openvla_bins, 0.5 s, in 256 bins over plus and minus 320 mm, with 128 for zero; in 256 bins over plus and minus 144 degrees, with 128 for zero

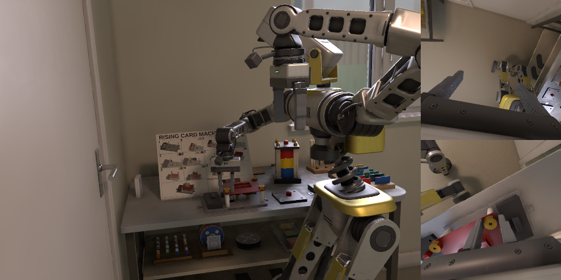R 63 189 1367, 5 98 19, -99 3 10, 32. L 172 -43 773, 5 98 19, -15 -18 97, 110. Base. Camera 1293, -6 -98 -19

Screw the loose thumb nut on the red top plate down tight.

128 128 128 125 72 117 75 128 128 128 128 128 128 255 128 128 128
